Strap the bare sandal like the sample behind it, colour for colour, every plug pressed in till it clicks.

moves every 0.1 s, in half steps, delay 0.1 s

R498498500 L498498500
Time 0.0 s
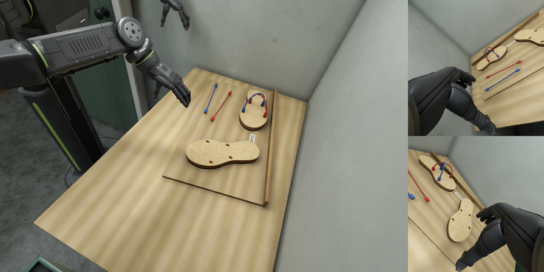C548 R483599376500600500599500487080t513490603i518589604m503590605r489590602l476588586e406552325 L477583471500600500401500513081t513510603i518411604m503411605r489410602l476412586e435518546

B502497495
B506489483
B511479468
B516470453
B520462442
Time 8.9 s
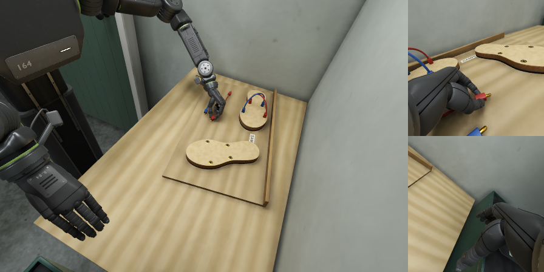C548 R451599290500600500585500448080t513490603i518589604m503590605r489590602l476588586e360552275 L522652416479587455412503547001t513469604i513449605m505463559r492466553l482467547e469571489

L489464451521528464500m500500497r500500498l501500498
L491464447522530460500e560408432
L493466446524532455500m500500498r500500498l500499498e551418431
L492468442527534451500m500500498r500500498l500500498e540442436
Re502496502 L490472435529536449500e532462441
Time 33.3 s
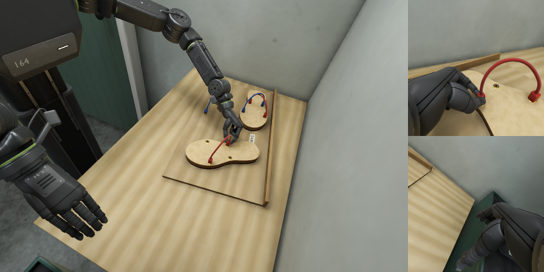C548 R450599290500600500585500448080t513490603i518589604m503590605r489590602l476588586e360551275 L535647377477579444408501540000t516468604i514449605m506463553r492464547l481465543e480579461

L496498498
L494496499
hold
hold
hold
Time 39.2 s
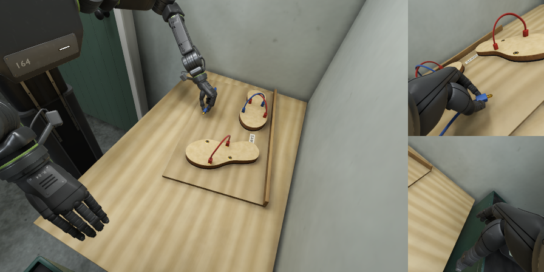C548 R451599290500600500585500448080t513490603i518589604m503590605r489590602l476588586e360551275 L514645420495597477412507547003t512473605i513451606m506463556r492466550l482467545e462566497

L490468419542540454500
L488474417541538452500
L488478415543534450500
L488482415543532450500
L490484415545530447500
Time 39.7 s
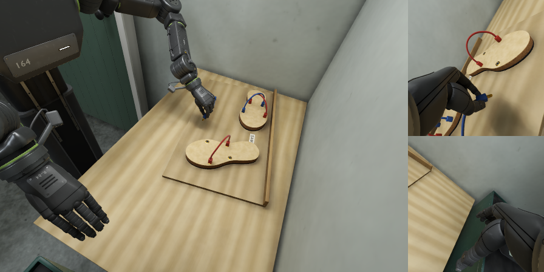C548 R451599290500600500585500448080t513490603i518589604m503590605r489590602l476588586e360551275 L513640404526596505433515573003t512473605i513451606m506463556r492465550l482466545e468573489

L490488417545530447500e534550414
L492494416547528447500e533548406
L494500420547524447500e528546401
L495506424545522449500
L496512434542518454500
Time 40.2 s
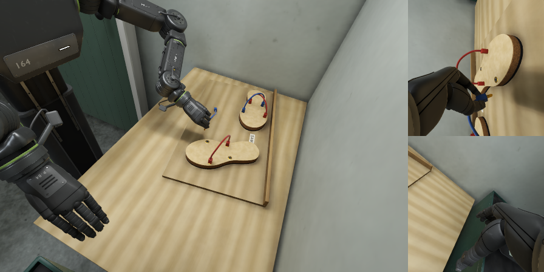C548 R451599290500600500585500448080t513490603i518589604m503590605r489590602l476588586e360551275 L513638387562574525454509588003t512473605i513451606m506463556r492465550l482466545e475583471

L499514450533514465500
L500516464524510474500
L502512480
hold
L498502498502502498500
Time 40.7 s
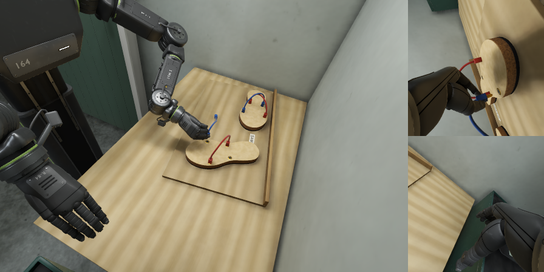C548 R451599290500600500585500448080t513490603i518589604m503590605r489590602l476588586e360551275 L513640378578553531463501593003t512473605i513451606m506463556r492465550l482466545e476590457

L498500502
hold
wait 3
L500498504
hold
hold
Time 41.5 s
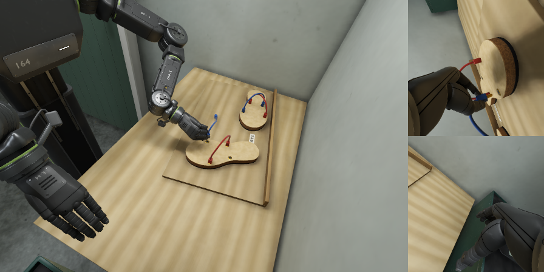C548 R451599290500600500585500448080t513490603i518589604m503590605r489590602l476588586e360551275 L513641378579553531463500593003t512473605i513451606m506463556r492465550l482466545e476590457

hold
hold
L500506500499500494500
L500514500497500490500
L498518500
L498516500
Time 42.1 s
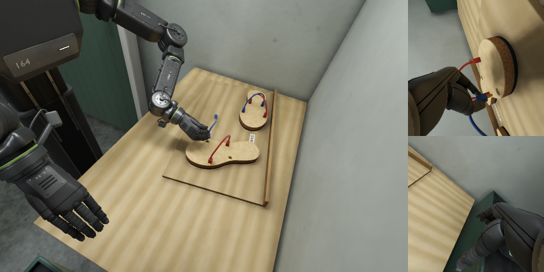C548 R451599290500600500585500448080t513490603i518589604m503590605r489590602l476588586e360551275 L514641378580551531463501593003t512473605i513451606m506463556r492465550l482466545e475591457

L498514502
L498514502
L498516502
L498516500
L498514500
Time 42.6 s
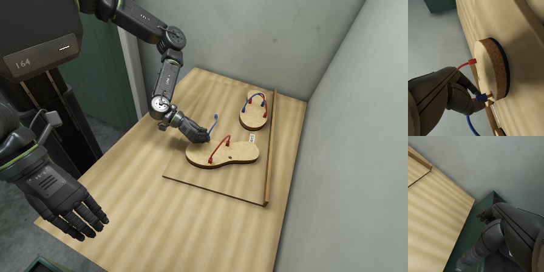C548 R451599290500600500585500448080t513490603i518589604m503590605r489590602l476588586e360551275 L514645378581550530463503593003t512473605i513451606m506463556r492465550l482466545e474593456

L498514502t503492498i501509497
Lt504491498i502510497m500500499r499499499l500500499
Lt504490497i502511496m500500498l500499499
Lt504489496i502513495r500499498l500499499
Lt504487496i502514495m500499498l500499499
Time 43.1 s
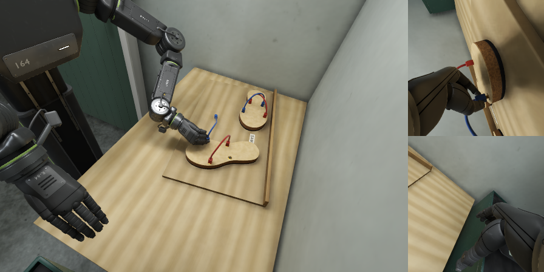C548 R451599290500600500585500448080t513490603i518589604m503590605r489590602l476588586e360551275 L513647378581550530463503593002t511472604i513451606m506463555r491465549l482466544e474594455

Lt504486496i503515494
Ll500500499
Lt502493498i501508497
L500502504t500501500i499500500m500501501l500500501
Li499499500l500500501
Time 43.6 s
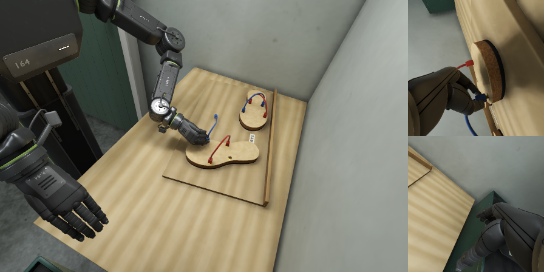C548 R451599290500600500585500448080t513490603i518589604m503590605r489590602l476588586e360551275 L513647378581550530463503593003t511472604i514451606m506462553r492464547l482465543e474594455

L500498504t501502500i500499500
L490494499t501502500i500499500
L471490491t501503500i500498500e501502490
L446488487492496503500t500508500i499490499m500500502r500500502l501501502e491516491
L428488487479490508500i500491499m500500504r500501503l500501502e474536501
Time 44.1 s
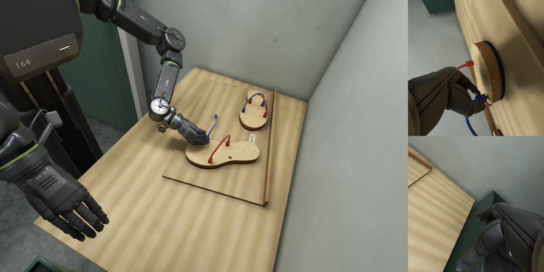C548 R451599290500600500585500448080t513490603i518589604m503590605r489590602l476588586e360551275 L512646377581550530463503593007t512475604i513448606m506463554r492464547l481465544e474594455

L423492496463482516500t501504500i500494499l501502504e451556517
L431498511450474521500t501501500m499500505r500502503e433566535
L444506526442468526500m499500505r500502503l500500502e418568548
L459510534438466528500r500502503l500500501e409564555
L469512537436464528500r500500502l500500501e403560554
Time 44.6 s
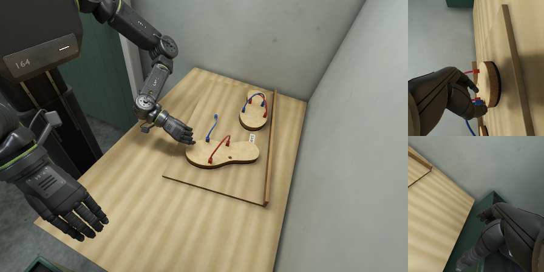C548 R451599290500600500585500448080t513490603i518589604m503590605r489590602l476588586e360551275 L498646377570566525450520584017t512481604i513440605m505463560r492467552l482467548e464604459

L480512538439462530500m500500501l500500501e402554548
L486512538439460530500r500499501l500500501e418538540
L494512537441460530500r500500501
L499510532440460528500r500500501
L503510530440458528500
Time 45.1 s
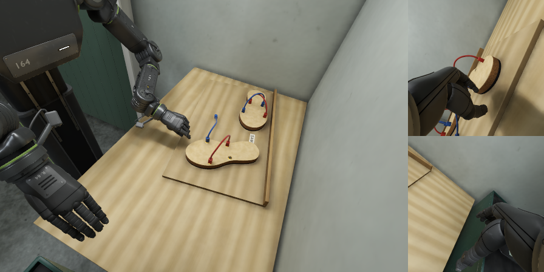C548 R451599290500600500585500448080t513490603i518589604m503590605r489590602l476588586e360551275 L493649384548588507424537554017t512481604i513440605m505463562r492467554l482467549e447614469

L509506525443458530500
L512504521443458530500
L520502518443456530500
L527500513442456528500e476510498
L537496506442456528500e483512490
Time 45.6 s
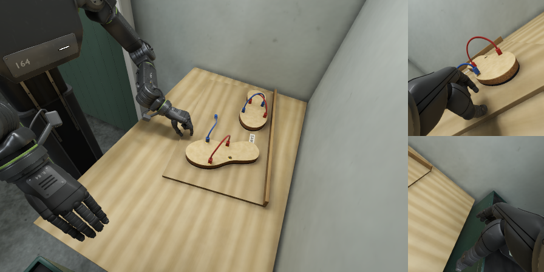C548 R451599290500600500585500448080t513490603i518589604m503590605r489590602l476588586e360551275 L494651388530593480406532513017t512481604i513440605m505463562r492467555l482467549e439616473

L546490499442456528500e488516479
L557482490444456526500e498518464
L570476479448458523500
L571472471458466518500
L566474471471478513500
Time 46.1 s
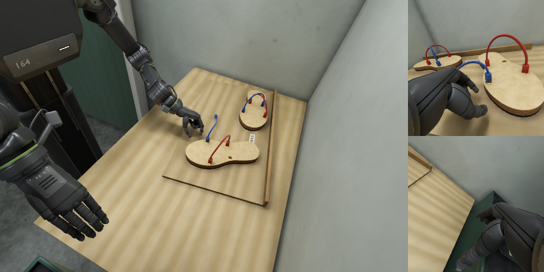C548 R451599290500600500585500448080t513490603i518589604m503590605r489590602l476588586e360551275 L504649386522584451404510473017t512481604i513440605m505463562r492467555l482467549e437619469

L546478477485488508500
hold
L510492495
hold
hold
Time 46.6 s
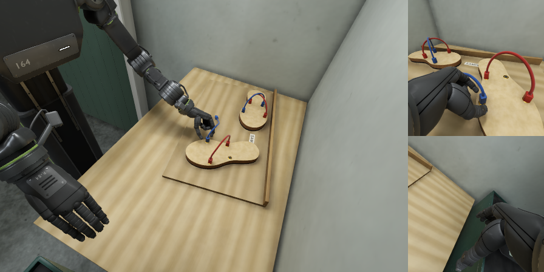C548 R451599290500600500585500448080t513490603i518589604m503590605r489590602l476588586e360551275 L514645381522579443407500463017t512481604i513440605m505463562r492467555l482467549e441620461

hold
L502500498t500497500i500502500
L504502496t500495500i500504500
L504502496
L502502496t500496500i500504500
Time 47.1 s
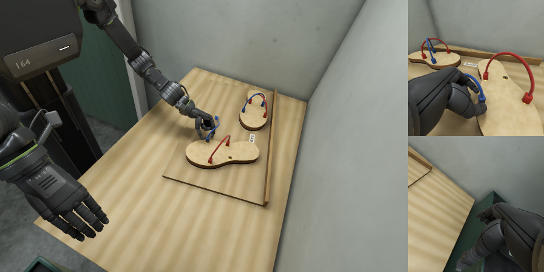C548 R451599290500600500585500448080t513490603i518589604m503590605r489590602l476588586e360551275 L514645380523579443407500463012t513478604i513442605m505463562r492467555l482467549e441620460

Lt500496500i500504500
L500500500t500496500i500504500
Lt500496500i500504500
Lt500496500i500504500
Lt500501500i500504500
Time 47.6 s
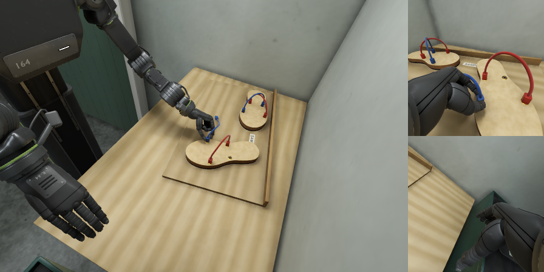C548 R451599290500600500585500448080t513490603i518589604m503590605r489590602l476588586e360551275 L515645380523579443407500463005t513473605i513448605m505463562r492467555l482467549e441620459

Li500504500
Lt500495499i500504499
Lt501489497i501508497m500500498r500499499l501500499
Lt501484495i502512495m500500497r500500497l501500498
hold
Lm500500497r500500498l500500498
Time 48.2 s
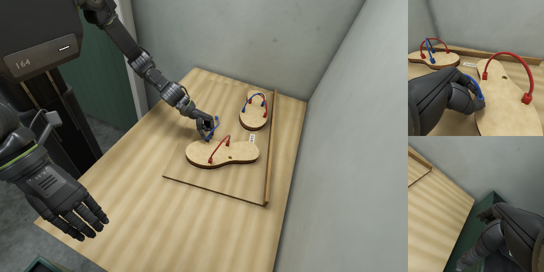C548 R451599290500600500585500448080t513490603i518589604m503590605r489590602l476588586e360551275 L515645380523579443407500463002t513471604i513451605m505463561r492466554l482467549e441620459

Lr500500498l500500498
L498500504496500498500t503477491i504520491m500500497r500500498
L497502506488500499500t505466482i507530482r500500498l500500498
L497506508484500500500t505464480i507532480m500500497r500500498
L499514506r500499498l500499498
L500522504m500500498
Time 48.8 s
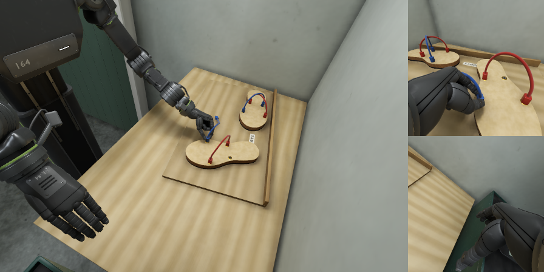C548 R451599290500600500585500448080t513490603i518589604m503590605r489590602l476588586e360551275 L514646380523576439407498463000t513470604i513451605m505463556r492467550l482467545e440620461

L500528502t505465479m500500498r499499499
L500528500r499499499l500499499
L502522500
L500514502e504498500
L500502502e506498503
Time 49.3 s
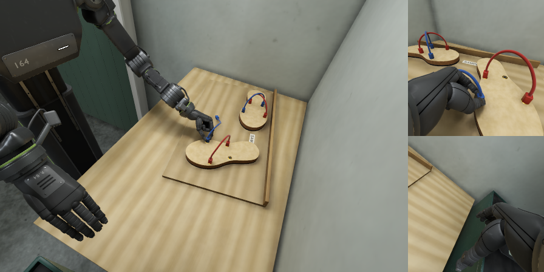C548 R450599290500600500585500448080t513490603i518589604m503590605r489590602l476588586e360551275 L514648381523574437407498463000t515469604i514450605m505463553r491465548l482465543e439620461

L498498500t503466480m500499499r500499499e506498503
L498498500e502498502
hold
L498500502
hold
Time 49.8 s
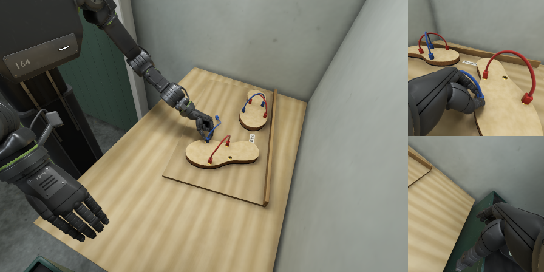C548 R451599290500600500585500448080t513490603i518589604m503590605r489590602l476588586e360551275 L514647380523574437407498463000t514469604i514450605m505462553r491464547l482465543e439620462

hold
L494500497
L491500489
L482500476
L476500464
L471500455t505465479i507534479
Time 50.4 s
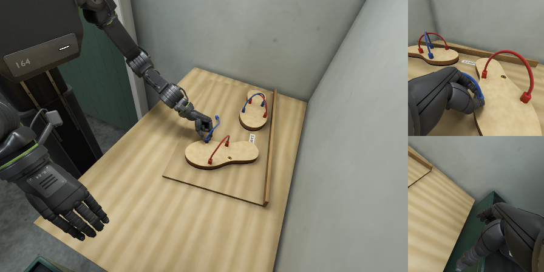C548 R451599290500600500585500448080t513490603i518589604m503590605r489590602l476588586e360551275 L513647379523575438407498463000t513469604i514450605m505462552r491464547l482465543e439620461

L473500452
L478500458
L483500470
L488500479
hold
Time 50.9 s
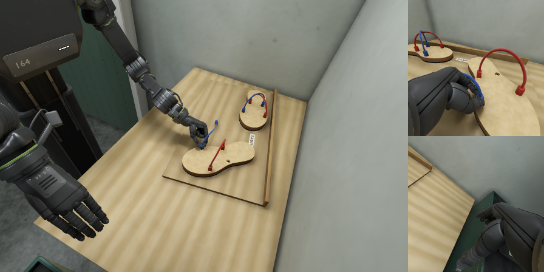C548 R451599290500600500585500448080t513490603i518589604m503590605r489590602l476588586e360551275 L509647371523575438407498463000t513469604i513450605m505462552r491464547l482465543e437623454

hold
hold
hold
Lt504466480
Lt503476488i505524487m500501502r500500501l500500501
L498498500t501498498i501504498m500500504r500501503l501502504
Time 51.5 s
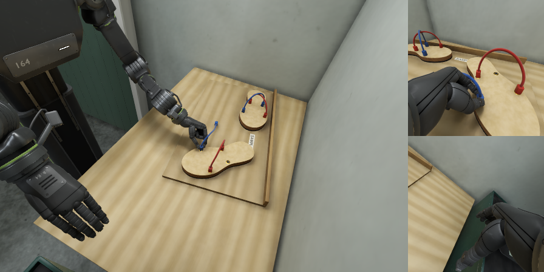C548 R451599290500600500585500448080t513490603i518589604m503590605r489590602l476588586e360551275 L508647370523575438407497463000t513469604i513450605m505462552r491464547l482465543e437623453

L496496502t500514500i500488500m500501508r500501505l500501504
L485492516t500517500i500486500m500501504r500501504l500501505
L475488533502500498500t499516501i499486501m500500502e489498535
L467484551513500491500t499507500i499494500m500500503r500500502l501501502
L468482563526498483500t500501500i499500500
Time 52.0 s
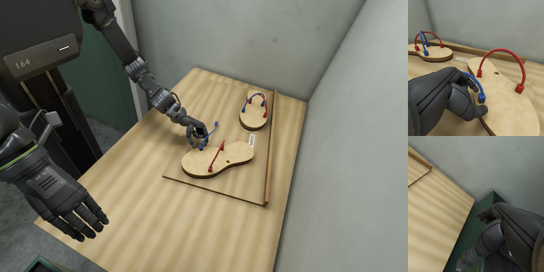C548 R451599289500600500585500448080t513490603i518589604m503590605r489590602l476588586e360551275 L507646372523575438407498463022t513484604i513437605m505463559r492466552l482467549e436623455

L478480564542496478500i500502500r500500502l500500501
L494482559554494473500m500500501l500500501e480506500
L509486553562492472500e467516469
L519488548568490473500r500501501e456524446
L527490548570490479500e459522432
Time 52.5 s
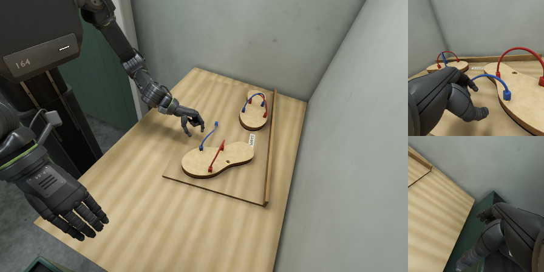C548 R451599290500600500585500448080t513490603i518589604m503590605r489590602l476588586e360551275 L504643385537585461410523464023t513485604i513437605m505463562r492466555l482467550e431623460

L533494547573492489500e471518429
L543498548572496501500e500508440
L549500547572500513500e514502442
L553502547565508526500e523498446
L552504543558516537500e538492458
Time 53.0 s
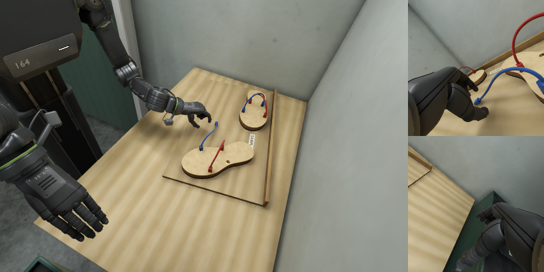C548 R451599290500600500585500448080t513490603i518589604m503590605r489590602l476588586e360551275 L512642396543590508413544478023t513485604i513437605m505463562r492467555l482467550e427626448

L550508539551524545500e549488471
L548512537545530548500e549486471
L543516532537532547500e543488470
L535518525528532543500e535488468
L526518518521528534500e528490477
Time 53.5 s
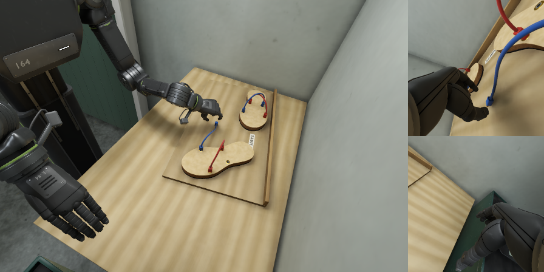C548 R451599290500600500585500448080t513490603i518589604m503590605r489590602l476588586e360551275 L522645404520591537402519506023t513485604i513437605m505463562r492467555l482467550e435624440

L515518513514522525500
L509514509508514515500
hold
hold
L498500502500500500500
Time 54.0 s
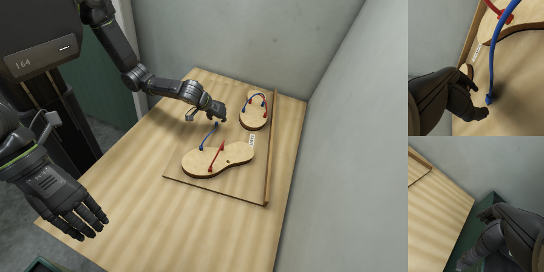C548 R451599290500600500585500448080t513490603i518589604m503590605r489590602l476588586e360551275 L525648407510589544402500521023t513485604i513437605m505463562r492467555l482467550e439623438

hold
hold
L498510500496494498500t500496500i500505500
L500520500494488499500
L500528502494486499500t500496500i500505500
L500528502t500496500i500505500
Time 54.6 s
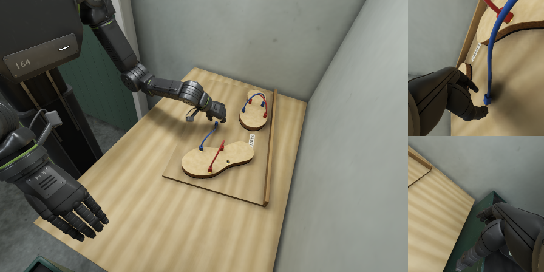C548 R451599290500600500585500448080t513490603i518589604m503590605r489590602l476588586e360551275 L525650407509590543402501519018t513483604i513440605m505463562r492467555l482467550e439623437

L498522502498494500500i500505500
L498514502t500497500i500505500
Lt500496500i500505500
Li501505500
Lt500496500i501506500
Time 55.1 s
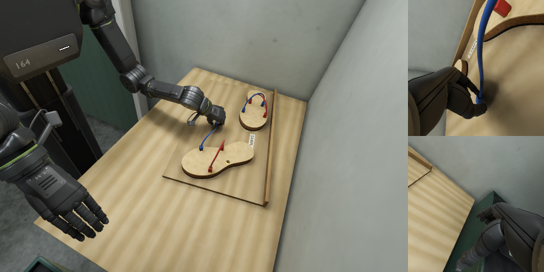C548 R451599290500600500585500448080t513490603i518589604m503590605r489590602l476588586e360551275 L525654407507590542401501514010t513478604i513447606m505463562r492467555l482467550e438623436

Lt500496500i501506500
Lt500496500i500506500
Lt500498500i500504499
Lt500493498i501508496m500500499r500499499l500500499
L498496502498500500500t501488496i503513494m500500497r500500497l501500498
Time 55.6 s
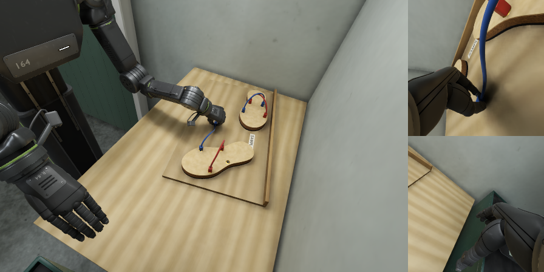C548 R451599290500600500585500448080t513490603i518589604m503590605r489590602l476588586e360551275 L525654407507590542401501514005t513475605i513452607m505463562r492467555l482467550e438623436

L494482497496500498500t501486495
L487462489492502497500t501485495i502514494m500500497r500500498l501500498
L479434474481506492500m500500497r500500498l501500498
L478412456469510489500t502486496r500500498
L480398438458514486500m500500497r500500498l500500498
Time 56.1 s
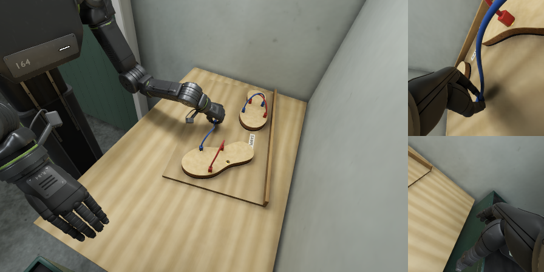C548 R451599290500600500585500448080t513490603i518589604m503590605r489590602l476588586e360551275 L523649405509592538401503515003t512474604i513453605m505463558r492466552l483467547e437624436

L486392421450518485500
L495396408446524487500m500500498r500500498l500500498
L504404397443530492500m500500498r500500498e523488472
L513418392444536502500e556478495
L519430392445540509500e582466514
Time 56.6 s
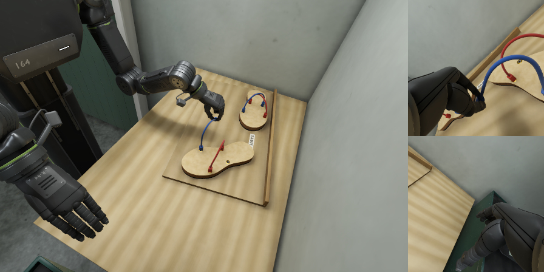C548 R451599290500600500585500448080t513490603i518589604m503590605r489590602l476588586e360551275 L522628387520598503405518525003t513474604i513453605m505463555r492467549l482467545e437623431

L526450399448540521500m500499499r500499499l500499499e597456525
L533468408451540531500e596448519
L538488420454538539500e586446500
L541506432456536545500e579442488
L547532445457534548500r499499499l500499499e574438481
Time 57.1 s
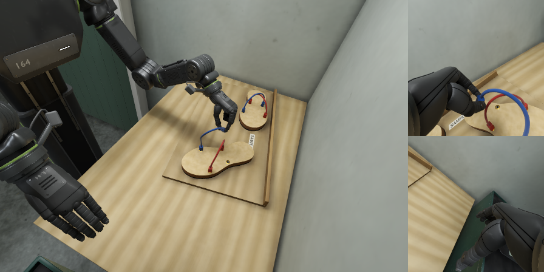C548 R451599290500600500585500448080t513490603i518589604m503590605r489590602l476588586e360551275 L526619364500594465412517544003t513474604i513453605m505462553r492466548l482466544e454615433

L552554459459530550500
L554576481464524546500
L550590497469518537500
L537586508478512526500
L523570512
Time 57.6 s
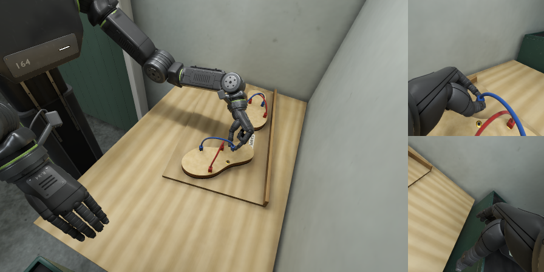C548 R451599290500600500585500448080t513490603i518589604m503590605r489590602l476588586e360551275 L536629355462575446420502560003t513474604i513453605m505462553r491465547l482465543e468601427

L509544511
hold
hold
hold
hold
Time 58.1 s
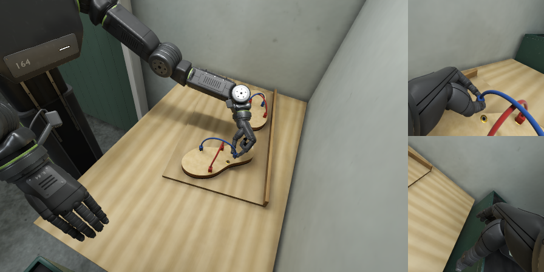C548 R451599290500600500585500448080t513490603i518589604m503590605r489590602l476588586e359551275 L539639356456570443422500562003t513474604i514453605m505462553r491465547l482465543e473593423

hold
hold
hold
L494498503
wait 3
L488504503499500508500
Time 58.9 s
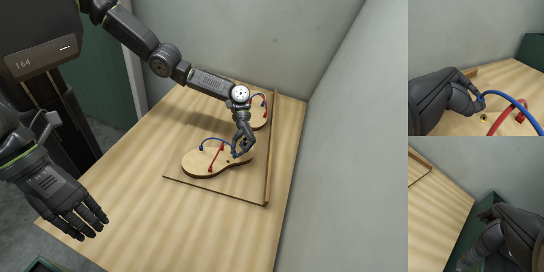C548 R451599290500600500585500448080t513490603i518589604m503590605r489590602l476588586e359551275 L538639356456570444421500562003t513474604i514453605m505462553r491465547l482465543e473594423

L480512504497500512500
L476516504498500516500
L478516504497500514500
L482512504499500512500
L486508503
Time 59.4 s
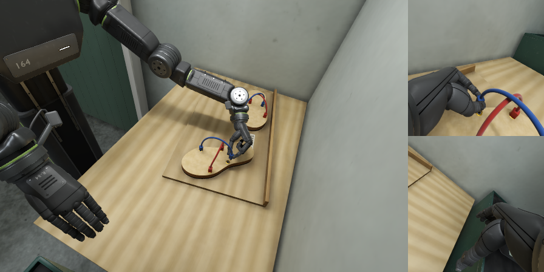C548 R451599290500600500585500448080t513490603i518589604m503590605r489590602l476588586e360551275 L535641356451566443422495562003t513474604i514453605m505462553r491465547l482465543e472594423

L490506503
L492508503500500502500
L494510503
L496512502
L498514502
